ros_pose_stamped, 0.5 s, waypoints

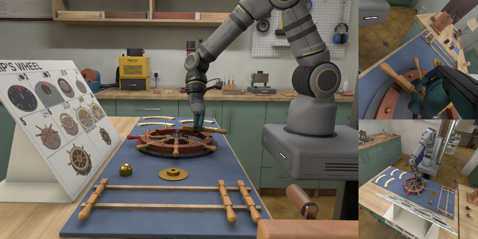R 399 9 58, -1 -13 -99, 6 99 -13, 1, tips 15 28 90, 16 46 92, 6 38 53. Base. Camera 450 808 268, 1 -98 -21, -100 -2 1
pose: {position: {x: 0.3990, y: 0.0087, z: 0.0582}, orientation: {x: -0.030, y: -0.997, z: 0.066, w: 0.004}}
gripper: {position: 0.0007}
thumb: {thumb_x: 0.0150, thumb_y: 0.0282, thumb_z: 0.0901}
index: {index_x: 0.0159, index_y: 0.0456, index_z: 0.0916}
middle: {middle_x: 0.0055, middle_y: 0.0376, middle_z: 0.0529}
base: {forward: 0.0000, left: 0.0000, turn_left: 0.000}

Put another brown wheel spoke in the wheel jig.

pose: {position: {x: 0.3984, y: 0.0041, z: 0.0445}, orientation: {x: -0.015, y: -0.997, z: 0.071, w: 0.006}}
gripper: {position: 0.0003}
thumb: {thumb_x: 0.0155, thumb_y: 0.0335, thumb_z: 0.0879}
index: {index_x: 0.0168, index_y: 0.0403, index_z: 0.0887}
middle: {middle_x: 0.0055, middle_y: 0.0371, middle_z: 0.0536}
